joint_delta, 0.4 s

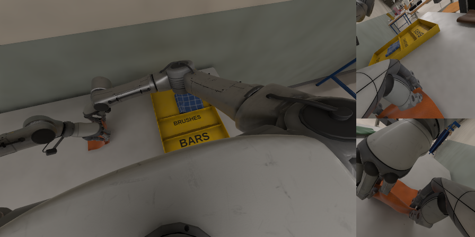R joints 69 1 -80 76 69 -44 -5, 513 297 863, 0 2 -100, -3 100 2, 0, tips 18 45 133, 25 60 135, 6 58 134, -11 46 60. L joints 44 85 -80 131 92 -32 -45, 400 294 862, 0 2 -100, -2 100 2, 1, tips 17 -42 133, 25 -60 134, 7 -59 135, -12 -46 60. Torso joints 785. Base. Camera 114 -16 1463, 41 -14 -90, -31 -95 0

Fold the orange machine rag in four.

R473511487499490516484500t501513495i499493497m500495498r500500500 L479458488482430514543499t501487495i499506498m499507497r500500500 B500500500
